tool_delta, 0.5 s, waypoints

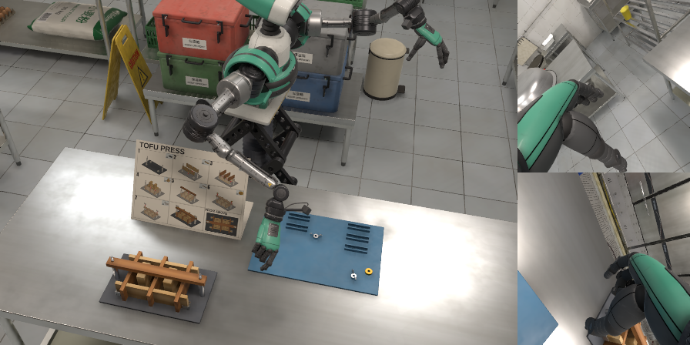R 17 1398 1075, -40 92 -3, 6 0 -100, 47, tips 15 4 124, 15 88 123, 6 43 75, -10 40 66, -22 39 60. L 601 1055 1685, 0 100 0, -93 0 36, 96, tips 15 12 123, 21 -106 124, 4 -106 125, -13 -107 122, -28 -104 102. Base. Camera 2330, 0 69 72, 100 -1 0

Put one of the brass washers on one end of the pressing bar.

R620496465496517487492t500505491i500495492m500500499r500500501l500500499 B500500500
